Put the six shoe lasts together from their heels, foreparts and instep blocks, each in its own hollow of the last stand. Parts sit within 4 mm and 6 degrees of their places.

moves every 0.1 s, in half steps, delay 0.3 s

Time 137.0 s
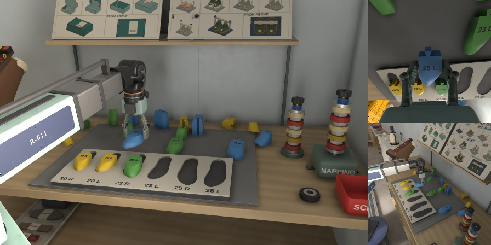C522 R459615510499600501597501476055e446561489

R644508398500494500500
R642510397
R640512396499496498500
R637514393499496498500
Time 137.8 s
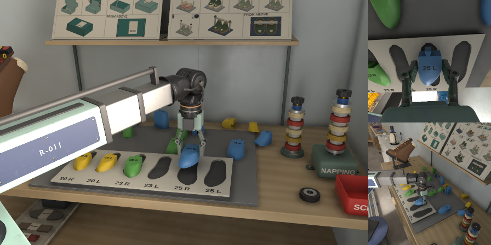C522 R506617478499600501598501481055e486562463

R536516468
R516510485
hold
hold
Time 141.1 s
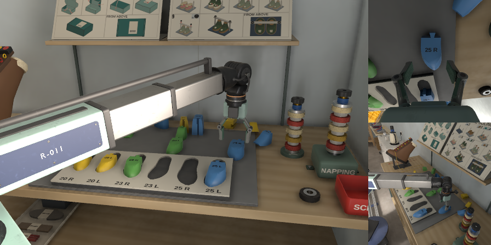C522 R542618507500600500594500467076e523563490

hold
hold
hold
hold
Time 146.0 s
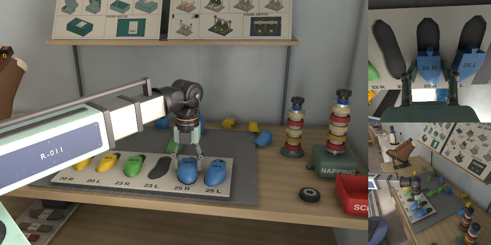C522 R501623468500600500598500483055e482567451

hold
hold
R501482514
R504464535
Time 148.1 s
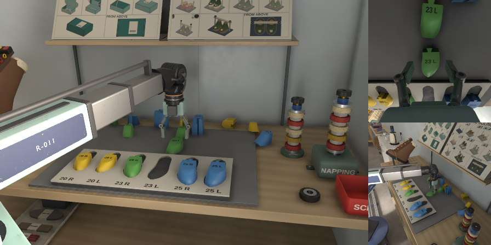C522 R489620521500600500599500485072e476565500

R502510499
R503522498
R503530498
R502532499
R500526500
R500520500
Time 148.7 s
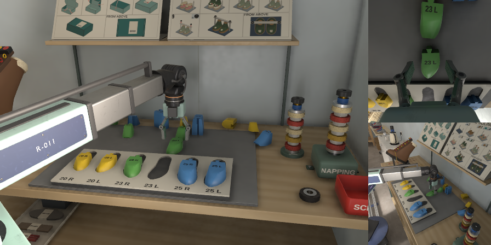C522 R490622520500600500599500485072e476566499

R500512500
hold
hold
R500500500500500500466
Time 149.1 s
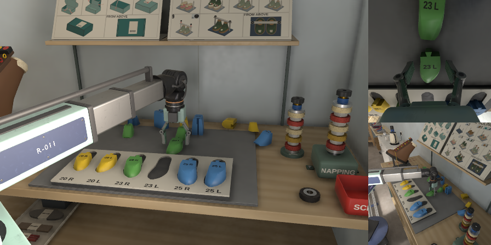C522 R490626520500600500599500485072e477570499

hold
R500502500
hold
hold
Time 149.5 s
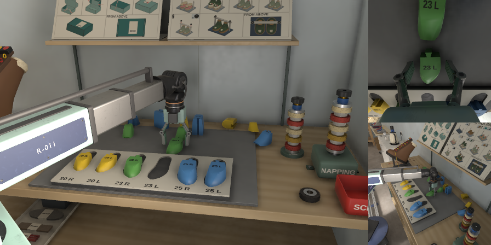C522 R490627520500600500599500485071e477571499

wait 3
R498476487
R494450472
R485438441
R479444416500502500500
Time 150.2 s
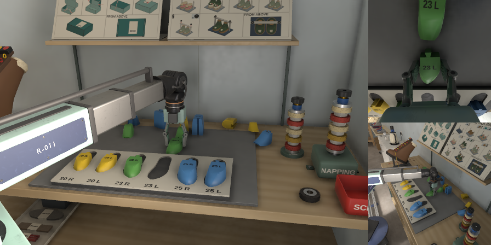C522 R490627520500600500599500485050e477571499

R473464392
R471480379
R467496371500502500500
R467508371
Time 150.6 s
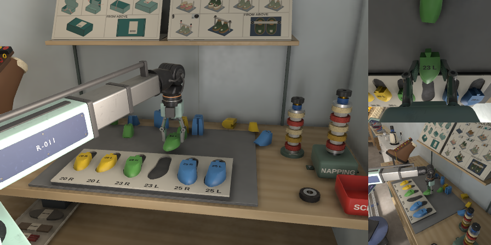C522 R488618511500600500599500485049e475564492

R468516376
R471520386498502501500
R477520410
R483518435
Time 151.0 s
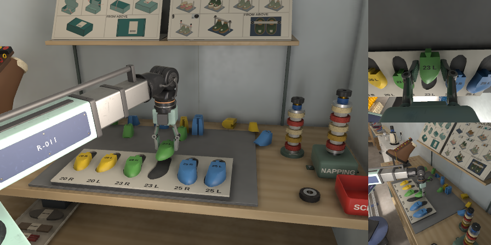C522 R483617490500600501599500484049e469562472

R491512464
R497506482
hold
hold
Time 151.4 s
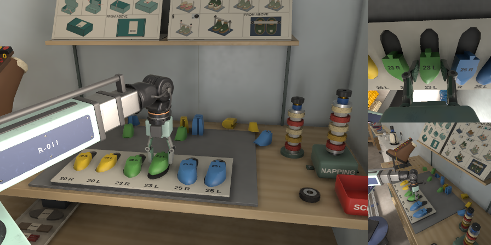C522 R479621476499600500599501483049e464565457

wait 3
R500504500
R500510500
R500514500
R500516500500500500518
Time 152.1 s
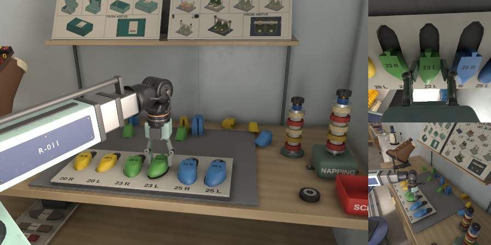C522 R479621475499600500599501483049e464566455

hold
R500508500
hold
hold
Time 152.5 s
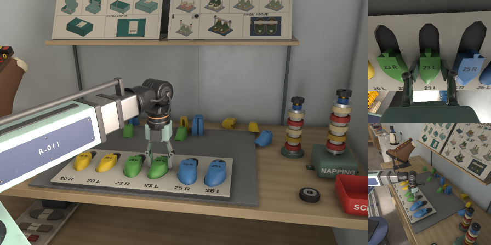C522 R479623475499600500599501483049e464568455

hold
hold
hold
R502482513500508500500
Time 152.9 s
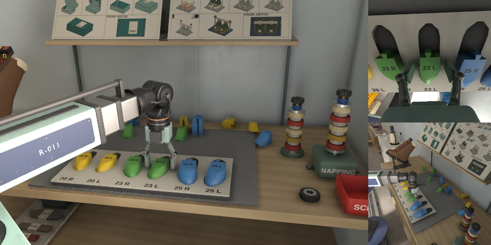C522 R479624475499600500599501483068e464568455

R505464534500520500500
R511454567500542500500
R515454596500560500497
R519460624500578500500
R518468639500586500500
R517478648500592500500
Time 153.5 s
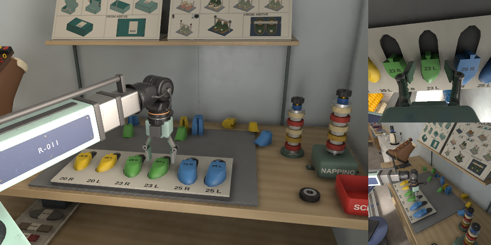C522 R480620479500600500596501474068e465565459

R515484652500594500500
R514490650500596500500
R512492652500596500500
R508496652500596500500
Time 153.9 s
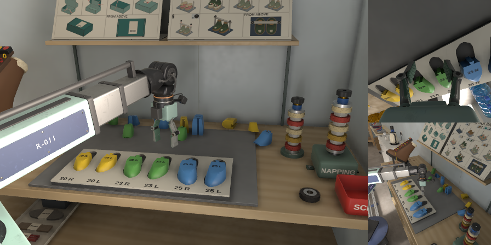C522 R482614500500600500575500434065e469560479

R505498652500594500500
R498502652500594500500
R494502650500594500500
R484502651500596500500
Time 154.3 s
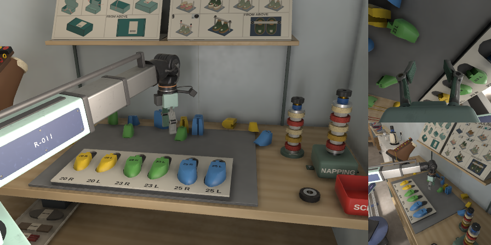C522 R484612524500600500531500405065e472558503

R474502648502596499500
R459500637502592499500
R448498620502584499500
R445496587500566500500
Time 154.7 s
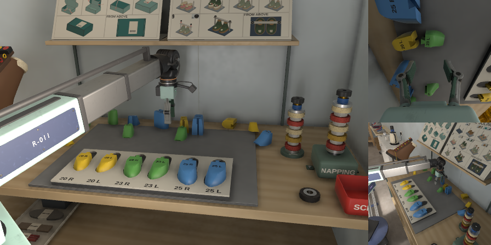C522 R483613549500600499479499402065e472558527

R454494555500548500500
R471494527500528500500
hold
hold
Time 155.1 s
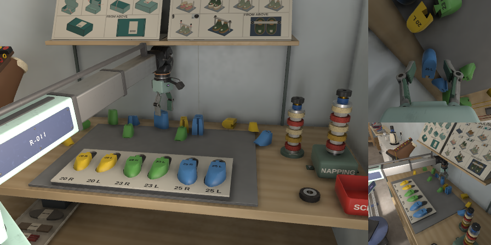C522 R476612569500600500436500423065e466558546

hold
hold
hold
hold
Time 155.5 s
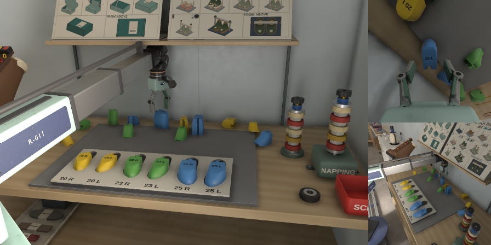C522 R472612573500600500427500431065e463557550

R502514496
R504528495502500499500
R504544495
R505552496
R503554498
R502552499
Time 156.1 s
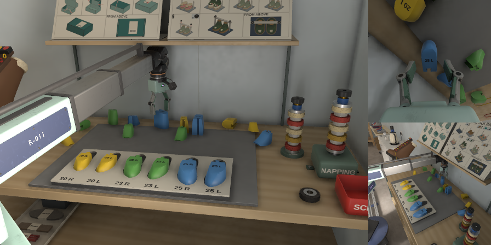C522 R472614572500600500427500431065e463559549

R500542500
R500532500
R500520500
hold
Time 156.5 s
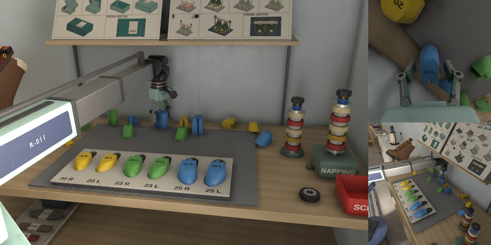C522 R473623572501600500427501431065e463566548

hold
R500500500500500500468
hold
R500502500
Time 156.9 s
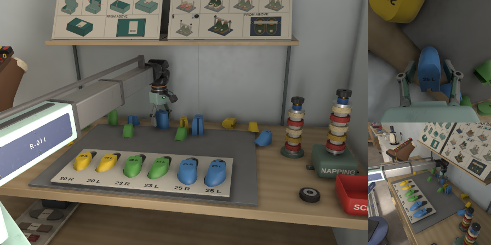C522 R473626572501600500427501431065e463570548

hold
hold
hold
hold
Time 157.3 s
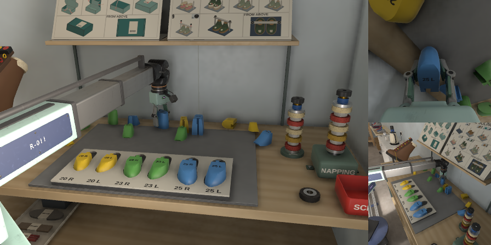C522 R473626572501600500427501431043e463570548

hold
R500490500
R499478498500498500500
R499464486501490502500
R502454466501480502500
R514450432501460502500
R525448401500440503500
R543454374501424504500
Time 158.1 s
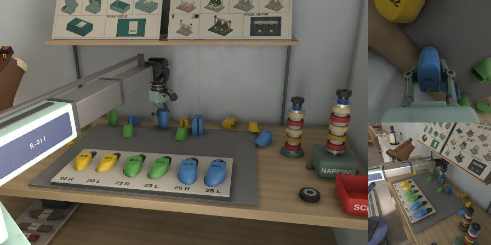C522 R473623571501600501429501430043e463568548

R557462361501414504500
R568474355504408505500
R574482356504406505500
R578488358504404505500
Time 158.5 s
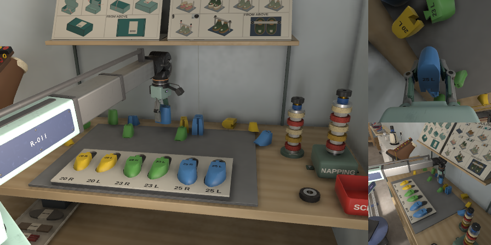C522 R476616558499600501451500413043e467561535

R582490360505404504500
R583490359505404504500
R585492360507404502500
R586494362507404502500
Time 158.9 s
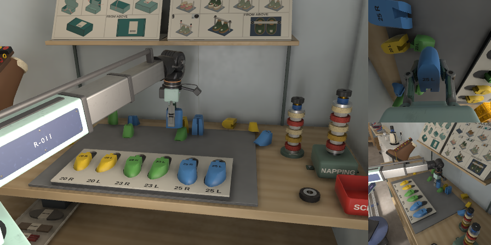C522 R488612535495600502500502400043e478558513

R587494363507404502500
R587498363507406502500
R588500365510406503500
R585506370510410503500
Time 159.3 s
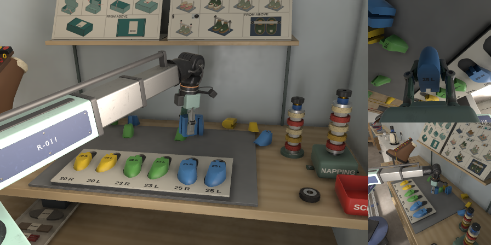C522 R502611512492600502551506414043e491557492

R579510379510416503500
R561518406507432502500
R545522433506452501500
R525518463503472500500
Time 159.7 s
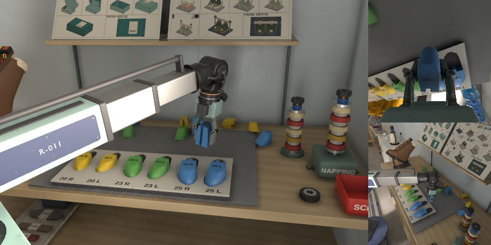C522 R517611491489599502587511451043e504557472

hold
hold
R502500499499498498500
hold
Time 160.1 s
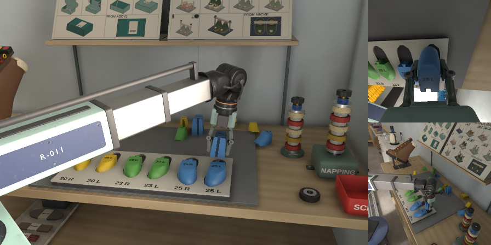C522 R525614478487599502597513481043e513560461

R500500500
hold
hold
R500504500
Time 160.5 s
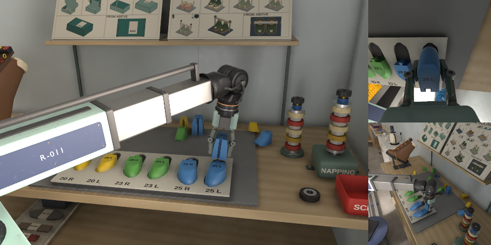C522 R526614477488599502598512483043e513560461

R502506499503498500500
R502510499
R500510500
R496508498
R495504496499500498500
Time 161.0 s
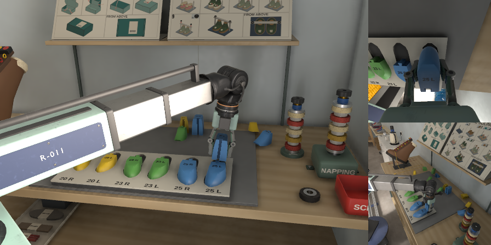C522 R526615477488599502598512484043e513561461

R494504495498500494500
R494506499497500490500
R496506501497500482500
R497506502497500480500
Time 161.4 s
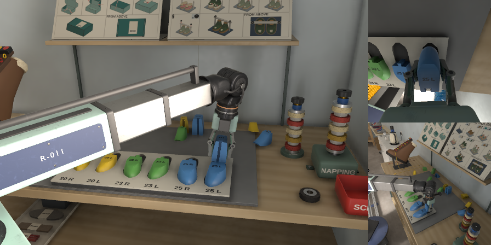C522 R525616477488599502598512484043e513562460

R498504501498500484500
hold
hold
hold
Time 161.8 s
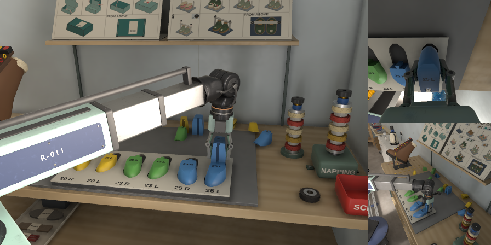C522 R525618477497600501599503484043e508563461

R500506500
R500516500
R500522500
R500524500
R500520500
